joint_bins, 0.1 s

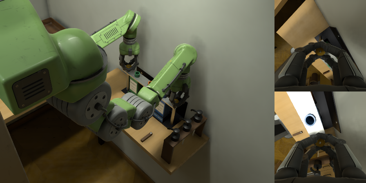R joints -9 27 17 63 129 136 157, 598 -121 157, -1 0 -100, 94 -34 0, 0, tips 20 -3 146, 18 4 145, -18 4 145, -18 -2 146. L joints -2 15 46 40 136 125 -80, 598 180 156, 0 0 -100, 79 -61 0, 0, tips 19 4 145, 18 -2 143, -18 -4 145, -18 2 143. Torso joints 838. Base. Camera -161 -617 1089, 51 49 -71, 73 -69 5

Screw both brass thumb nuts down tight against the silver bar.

128 128 128 128 128 128 128 0 128 128 128 128 128 128 128 128 128 128 128 128 128 128 128 128 128 128 128 0 128 132 133 128 123 135 128 122 135 128 134 134 128 128 128 128
